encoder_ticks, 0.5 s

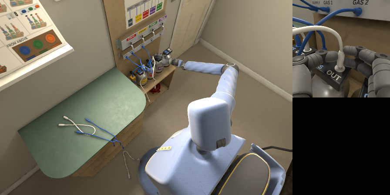R joints 34 74 -66 82 19 28 163, 858 -602 804, 83 54 -12, 54 -84 3, 8, tips 0 -17 158, 15 12 160, -15 15 160. Torso joints 640. Base. Camera 152 232 1950, 32 -36 -88, -69 -72 5
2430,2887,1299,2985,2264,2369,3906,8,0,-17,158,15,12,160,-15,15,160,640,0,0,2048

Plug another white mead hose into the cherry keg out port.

2423,2878,1298,2972,2268,2375,3904,0,0,-1,148,15,0,152,-15,0,152,640,0,0,2048
